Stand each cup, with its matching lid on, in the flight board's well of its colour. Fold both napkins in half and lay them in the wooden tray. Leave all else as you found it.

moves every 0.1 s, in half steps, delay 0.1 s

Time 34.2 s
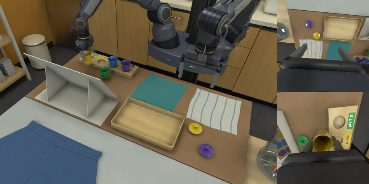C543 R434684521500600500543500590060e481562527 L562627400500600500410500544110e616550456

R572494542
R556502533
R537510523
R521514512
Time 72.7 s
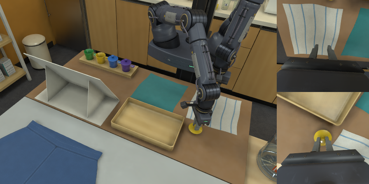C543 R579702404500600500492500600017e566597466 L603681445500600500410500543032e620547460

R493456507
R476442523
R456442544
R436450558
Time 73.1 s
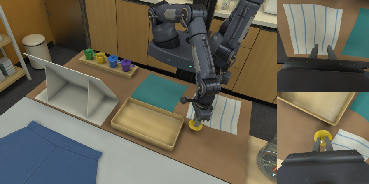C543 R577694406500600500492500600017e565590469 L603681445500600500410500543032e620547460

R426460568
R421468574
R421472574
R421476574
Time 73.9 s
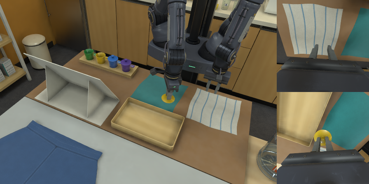C543 R542680437500600500492500600017e542558487 L603681445500600500410500543032e620547460

R420480576
R420480576
R421482574
R421482574
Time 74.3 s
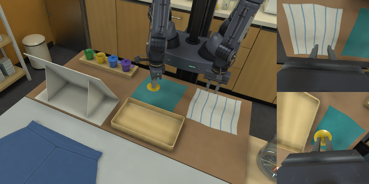C543 R527676452500600499492501600017e533552495 L603681445500600500410500543032e620547460

R423482573
R420482576
R420482576
R422484575
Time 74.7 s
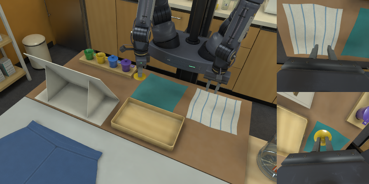C543 R509673468500600499492501600017e521547507 L603681445500600500410500543032e620547460

R424486575
R424486575
R426488577
R426492579
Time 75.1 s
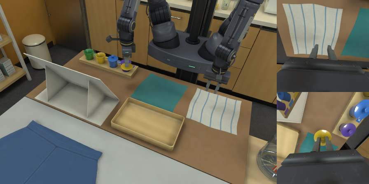C543 R492670484500600499492501600017e512544521 L603681445500600500410500543032e620547460

R426494579
R425496581
R427500581
R429504582
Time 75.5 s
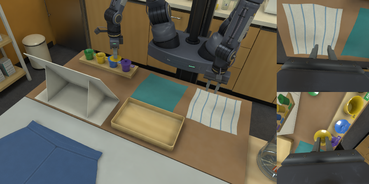C543 R475668502500600499492501600017e506544532 L603681445500600500410500543032e620547460

R431506582
R437512578
R440516576
R452518563
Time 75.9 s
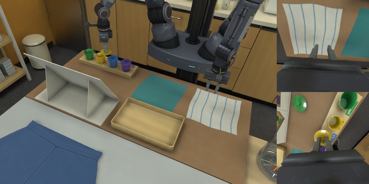C543 R458671522500600500493500600017e498548536 L603681445500600500410500543032e620547460

R463520548
R476522532500500500500
R489520517
R498510509
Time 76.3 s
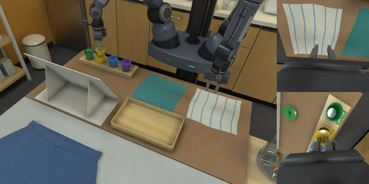C543 R451675530500600500492500600017e493551536 L602681445500600500410500543032e620547460

hold
hold
hold
hold
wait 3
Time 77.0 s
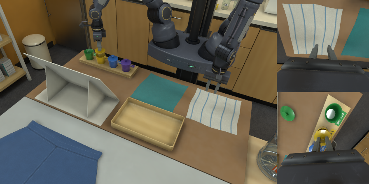C543 R451677531500600500492500600017e492552535 L602681445500600500410500543032e620547460

hold
R504498499
hold
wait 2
R502512502
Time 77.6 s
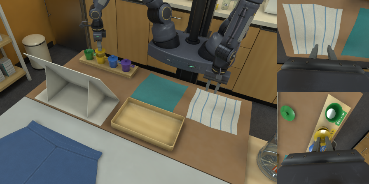C543 R451677531500600500492500600017e492552535 L602681445500600500410500543032e620547460

R502524502
R502526502
R502522502
R502518500
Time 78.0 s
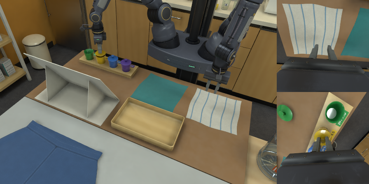C543 R451683531500600500492500600017e488555533 L602681445500600500410500543032e620547460

R502514502
hold
hold
R502502500500500500515
hold
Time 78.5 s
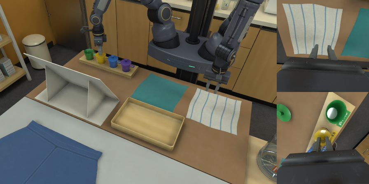C543 R451684531500600500492500600017e487556533 L603681445500600500410500543032e620547460

hold
hold
hold
hold
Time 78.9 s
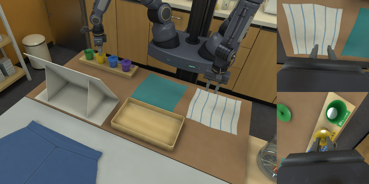C543 R451685531500600500492500600030e486556533 L603681445500600500410500543032e620547460

hold
hold
R502480502
R500462502500498500500
R499460496500494500500
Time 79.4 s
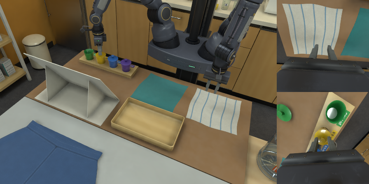C543 R451682531500600500492500600032e487555533 L602681445500600500410500543032e620547460

R493470485500488500500
R482482461500482500500
R471494441500476500503
R468504435500474500500
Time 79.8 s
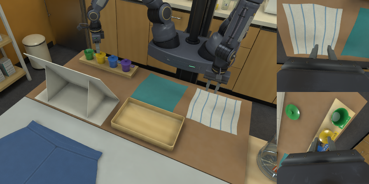C543 R448677525500600500481500598032e491553533 L603681445500600500410500543032e620547460

R471510439500476500504
R477510450498480500500
R481506459498484502503
R476500452500482502500
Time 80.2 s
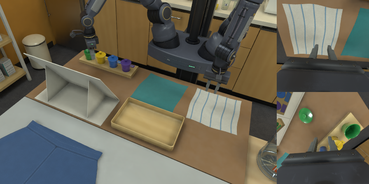C543 R441679513500600500465500594039e487557527 L602681445500600500410500543032e620547460

R469498437500476500500
R467500427500472500500
R467504429500474500500
R473510440498482500500
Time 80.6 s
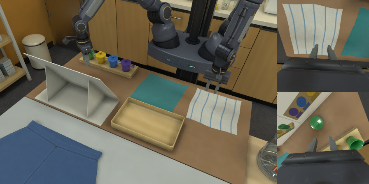C543 R433680496501600500446500584039e482564518 L602681445500600500410500543032e620547460

R479516455498490500500
R486518472
R493518487
R499510496
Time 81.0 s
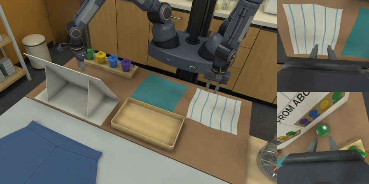C543 R430683490501600500443501582039e480568514 L602681445500600500410500543032e620547460

hold
hold
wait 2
R502520502
R502544502
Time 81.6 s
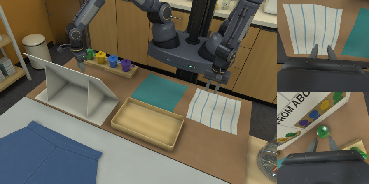C543 R430684489500600500443501582039e479570514 L602681445500600500410500543032e620547460

R502560502
R502566502
R502554500
R500534500
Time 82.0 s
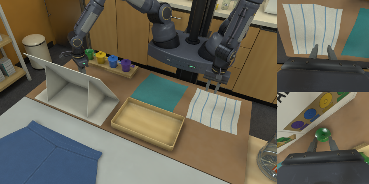C543 R430697489501600500443501582039e474577511 L602681445500600500410500543032e620547460

R500516502
R502504502
hold
R502496502500500500461
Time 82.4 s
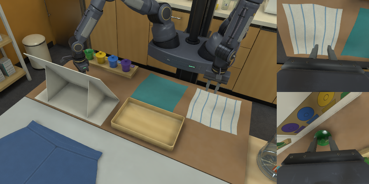C543 R430702489500600500443501582039e473581510 L602681445500600500410500543032e620547460

R502498502
hold
hold
hold
hold
